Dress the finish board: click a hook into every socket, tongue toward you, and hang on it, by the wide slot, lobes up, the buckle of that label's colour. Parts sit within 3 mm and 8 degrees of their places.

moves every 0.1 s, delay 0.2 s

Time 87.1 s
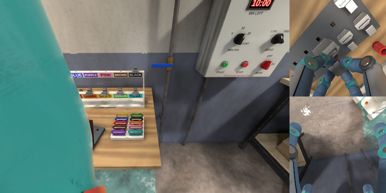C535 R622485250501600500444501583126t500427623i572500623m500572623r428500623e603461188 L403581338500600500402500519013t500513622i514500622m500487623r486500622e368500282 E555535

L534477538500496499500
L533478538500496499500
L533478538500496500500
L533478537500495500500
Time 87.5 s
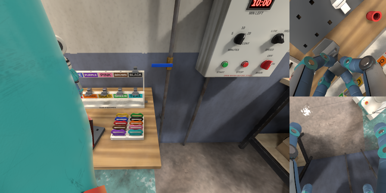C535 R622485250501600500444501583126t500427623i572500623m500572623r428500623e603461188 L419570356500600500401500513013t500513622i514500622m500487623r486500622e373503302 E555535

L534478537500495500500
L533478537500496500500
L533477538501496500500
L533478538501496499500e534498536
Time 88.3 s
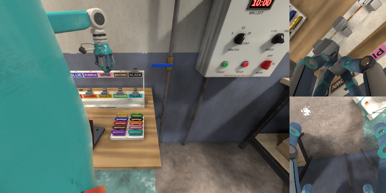C535 R622484250501600500444501583126t500427623i572500623m500572623r428500623e603461188 L449551390500600500400500501013t500513622i514500622m500487623r486500622e399502338 E555535

L517499529
L510500518
L504500508
hold
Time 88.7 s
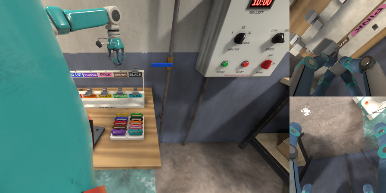C535 R622484250501600500444501583126t500427623i572500623m500572623r428500623e603461187 L460549406500600500400500499013t500513622i514500622m500487623r486500622e415501348 E555535

hold
hold
L499503499500499500500
L498507499
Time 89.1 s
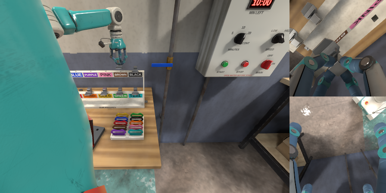C535 R622484250501600500444501583126t500427623i572500623m500572623r428500623e603461188 L461550408500600500400500499013t500513622i514500622m500487623r486500622e418501349 E555535

L498510499
L499509499
L499508499t500467473m499543454
L499508499
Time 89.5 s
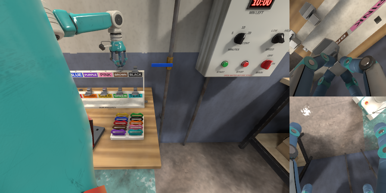C535 R622484250501600500444501583126t500427623i572500623m500572623r428500623e603461188 L461553408500600500400500499013t500513622i514500622m500487623r486500622e418502349 E555535

hold
hold
L499504500
L499508500
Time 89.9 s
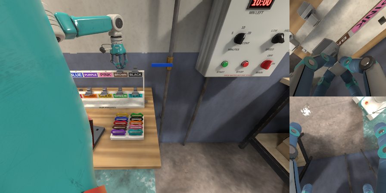C535 R622484250501600500444501583126t500427623i572500623m500572623r428500623e603461188 L461556408500600500400500499013t500513622i514500622m500487623r486500622e419503349 E555535

L499512499
L499516500
L499516500t500467472r541500457
L499514499
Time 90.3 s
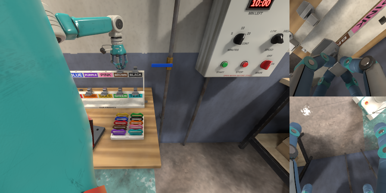C535 R622484250501600500444501583126t500427623i572500623m500572623r428500623e603461188 L461557409500600501400500498013t500513622i513500622m500487623r486500622e419504349 E555535

L499509499
L499503500
L499499500
L499496499
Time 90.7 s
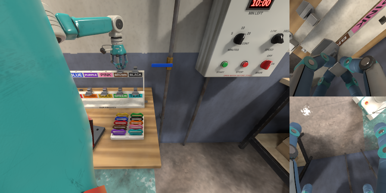C535 R622484250501600500444501583126t500427623i572500623m500572623r428500623e603461188 L461557409500600501400500499013t500513622i513500622m500487623r486500622e419504349 E555535

L499495499
hold
hold
L499497500t500473480i465500471m500537468r535500470
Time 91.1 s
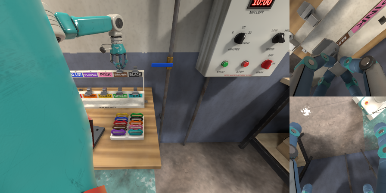C535 R622484250501600499444501583126t500427623i572500623m500572623r428500623e603461187 L461556408500600500400500499013t500513622i513500622m500487623r486500622e419503348 E555535

L499499500t500490495i486500493m500515492r515500493
Lt500501500i501500500m500499500r499500500
L499498500t500502500i501500500m500498500r498500500
L499492500t500503499i502500499m500498499r498500499
L500484498t500503499i503500499m500497499r497500499
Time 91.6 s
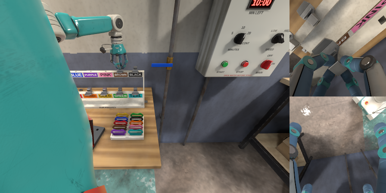C535 R622484250501600500444501583126t500427623i572500623m500572623r428500623e603461188 L461556408500600500400500499016t500515623i515500623m500486623r485500623e419503349 E555535

L500482491t500508500i508500499m500490499r492500500
L499486481t500507501i508500501m500491500
L496493470m500494501
L491500463500501499500
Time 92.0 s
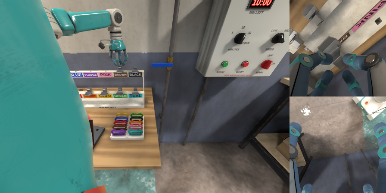C535 R622484250501600500444501583126t500427623i572500623m500572623r428500623e603461188 L461551406500600500400500499029t500521622i521500622m500479622r479500622e417502349 E555535

L481510462500502500500
L471517465499503500500t500501500
L465521468499504500500
L463522471500504500500
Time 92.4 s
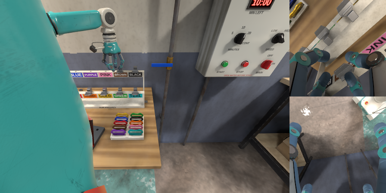C535 R622484250501600499444501583126t500427623i572500623m500572623r428500623e603461188 L455553390500600501400500501036t500524623i525500623m500475623r476500623e404503342 E555535

L463522471500504500500e470506466
L463522471500504500500
L463523471500504500500
L462523471499505500500
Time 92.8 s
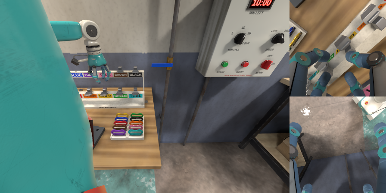C535 R622484250501600500444501583126t500427623i572500623m500572623r428500623e603461188 L439563378500600500400500507036t500525623i525500623m500475623r476500623e389505328 E555535

L462522472499505500500
L463523471500504500500
L463523471500504500500
L463522471500504501500
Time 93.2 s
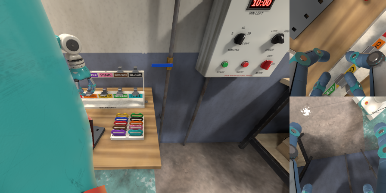C535 R622485250501600499444501583126t500427623i572500623m500572623r428500623e603461188 L423574365501600500401501513036t500525623i525500623m500475623r476500623e378505312 E555535

L464524472500503501500
L466527474500503500500
L471529478e497508475
L478530482
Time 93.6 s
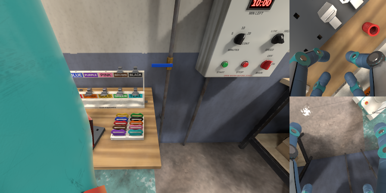C535 R622485250501600500444501583126t500427623i572500623m500572623r428500623e603461188 L407585353500600500402500518036t500525623i525500623m500475623r476500623e372503298 E555535

L487524489
L493517495
L497508499
hold
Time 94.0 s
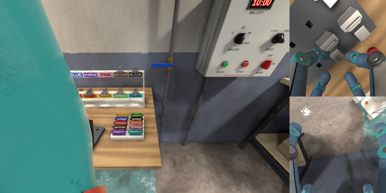C535 R622484250501600500444501583126t500427623i572500623m500572623r428500623e603461188 L399596347501600500402501519036t500525623i525500623m500475623r476500623e371506290 E555535

L500499499
hold
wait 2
L500505499t500496500i495500500m500506500r504500500
L500511499
